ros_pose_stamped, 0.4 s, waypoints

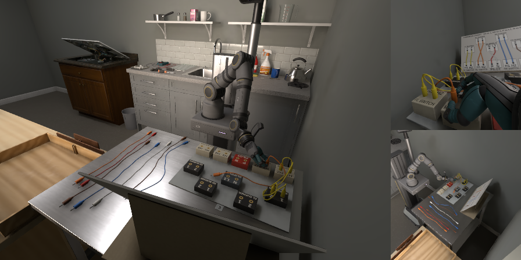R 446 398 142, 10 83 -55, 98 1 20, 12, tips 16 23 90, 15 57 92, 6 37 61. Base. Camera 1099 419 621, -77 -40 -49, -47 88 1
pose: {position: {x: 0.4461, y: 0.3979, z: 0.1417}, orientation: {x: -0.584, y: -0.659, z: -0.390, w: 0.269}}
gripper: {position: 0.0117}
thumb: {thumb_x: 0.0156, thumb_y: 0.0227, thumb_z: 0.0903}
index: {index_x: 0.0147, index_y: 0.0570, index_z: 0.0917}
middle: {middle_x: 0.0055, middle_y: 0.0369, middle_z: 0.0611}
base: {forward: 0.0000, left: 0.0000, turn_left: 0.000}

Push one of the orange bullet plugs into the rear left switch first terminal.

pose: {position: {x: 0.4430, y: 0.3701, z: 0.1921}, orientation: {x: -0.584, y: -0.659, z: -0.390, w: 0.268}}
thumb: {thumb_x: 0.0137, thumb_y: 0.0227, thumb_z: 0.0903}
index: {index_x: 0.0148, index_y: 0.0560, index_z: 0.0917}
middle: {middle_x: 0.0055, middle_y: 0.0370, middle_z: 0.0626}
base: {forward: -0.0001, left: -0.0002, turn_left: 0.000}
